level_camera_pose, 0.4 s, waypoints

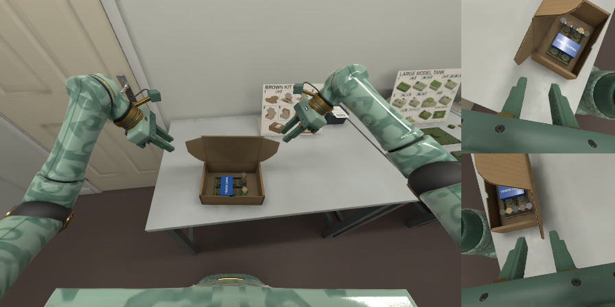R 192 358 403, -52 86 0, 1 0 100, 33. L -196 348 349, 43 88 18, 30 5 -95, 33. Base. Head 0 49. Camera 1399, 0 75 66, 100 0 0
R548590351448586500501500600033 L451587337543588518530505405033 B500500500 E500500

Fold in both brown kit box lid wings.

R548590351449586500501500600033 L456589352551586500499500400033
